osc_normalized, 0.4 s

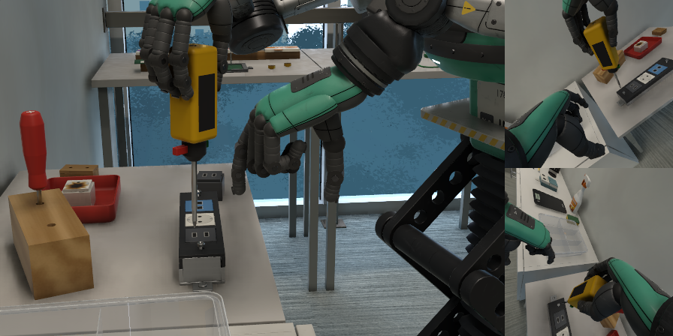R 491 61 248, 1 0 -100, 85 52 1, 36, tips 15 20 124, 22 71 125, 5 71 125, -12 71 122, -28 67 109. L 439 196 162, 3 -13 -99, -93 36 -8, 54, tips 15 0 124, 15 -94 125, 6 -44 74, -10 -40 66, -22 -40 59. Base. Camera 690 822 394, -31 -90 -30, -94 33 -1

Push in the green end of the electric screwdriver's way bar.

[0.000, 0.000, 0.000, 0.000, 0.000, 0.000, 0.57, 0.000, 0.000, 0.000, 0.000, 0.000, 0.000, 0.000, 0.000, 0.000, 0.000, 0.000, 0.000, 0.000, 0.000, 0.000, -0.079, -0.002, -0.006, 0.150, 0.041, -0.055, -0.13, 0.000, 0.000, 0.000, 0.000, 0.000, 0.000, 0.000, 0.000, 0.000, 0.000, 0.000, 0.000, 0.000, 0.000, 0.000, 0.000, 0.000, 0.000]
